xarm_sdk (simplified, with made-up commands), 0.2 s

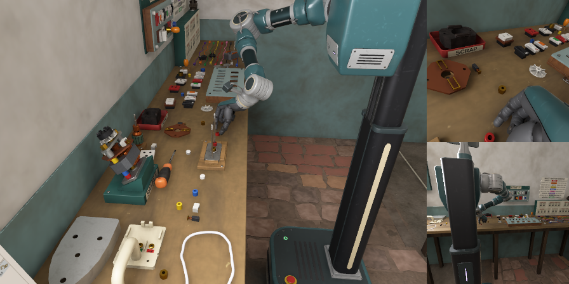R 433 -58 825, 31 22 -93, 55 -84 -2, 15, tips 15 26 124, 15 68 125, 7 43 74, -10 40 66, -21 39 60. Base. Camera 352 962 1375, 8 -86 -51, -100 -10 0
arm.set_servo_cartesian([432.8, -58.1, 825.3, -178.9, -22.1, 32.7])
arm.set_gripper_position(131)
arm.move_thumb(15.2, 25.9, 124.3)
arm.move_index(15.1, 68.1, 125.4)
arm.move_middle(6.6, 43.5, 73.6)
arm.move_ring(-9.6, 40.0, 66.0)
arm.move_little(-21.3, 39.0, 59.6)
base.move(0.0, 0.0, 0.0)

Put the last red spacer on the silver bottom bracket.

arm.set_servo_cartesian([432.6, -58.3, 825.3, -179.5, -22.2, 32.6])
arm.move_thumb(14.8, 25.7, 124.6)
arm.move_index(15.2, 67.4, 125.5)
arm.move_middle(6.6, 43.6, 73.4)
arm.move_ring(-9.6, 39.9, 65.9)
arm.move_little(-20.7, 39.1, 59.0)
